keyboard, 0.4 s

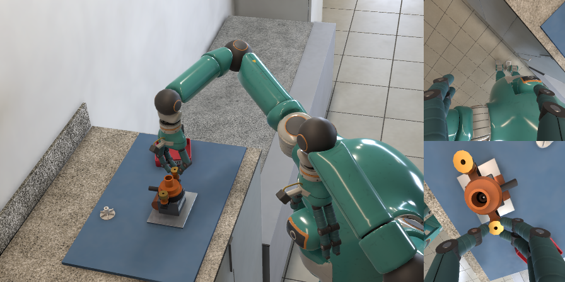R -181 1241 1450, -1 100 0, -80 0 60, 16, tips 0 -17 144, 12 17 146, -12 15 145. L 147 988 952, 0 100 0, -40 0 92, 126, tips 0 75 145, 12 -74 147, -12 -74 147. Base. Camera 2288, -4 62 78, 100 6 0

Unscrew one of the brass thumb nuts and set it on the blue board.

R> r1 w1 i1 q48 x15 thumb 0 7 -3 index 0 -6 -3 middle 0 -7 -2
